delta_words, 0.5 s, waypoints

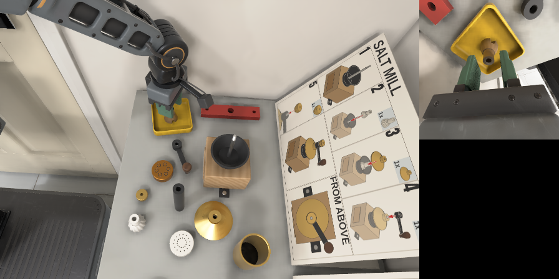R -54 558 406, 1 100 0, -38 0 -93, 35. Camera 1380, 7 87 49, 100 -8 0

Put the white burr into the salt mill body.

R left 37 up 15 near 184 tipaway 0
